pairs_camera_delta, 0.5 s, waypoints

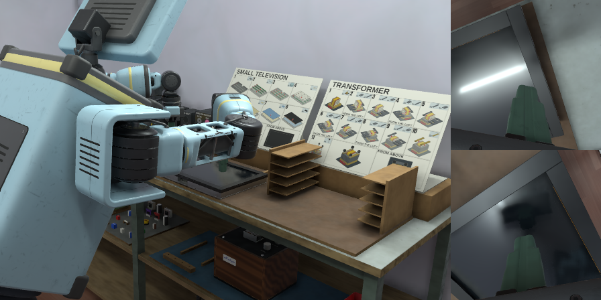R -9 58 1518, -3 96 28, -89 10 -44, 0. L -194 -41 1701, 0 98 22, -22 -21 95, 0. Base. Camera 1353, 3 -96 -28

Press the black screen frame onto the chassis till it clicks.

R: position x=+67 y=+18 z=-11 rotation rx=-0.3 ry=+10.0 rz=+2.8 grip=+1 | L: position x=+4 y=+45 z=+35 rotation rx=+3.1 ry=+1.5 rz=+1.5 grip=+1 | base forward=+0 left=+0 turn_left=+0.0
